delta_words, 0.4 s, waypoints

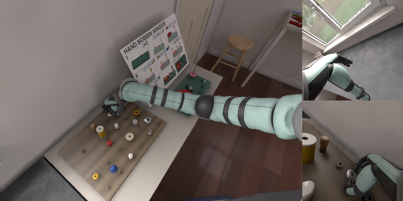R -171 608 378, -9 97 -23, -89 2 46, 14, tips 14 20 90, 14 58 90, 5 37 56. L -111 294 -304, 0 100 0, 100 0 8, 81, tips 13 10 103, 18 -89 104, 3 -90 105. Base. Camera 612, 2 79 61, 100 -3 0

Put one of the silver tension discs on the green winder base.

R right 6 up 35 tipaway 0 close 5t500503500i501497500m500500500 L left 1 away 1
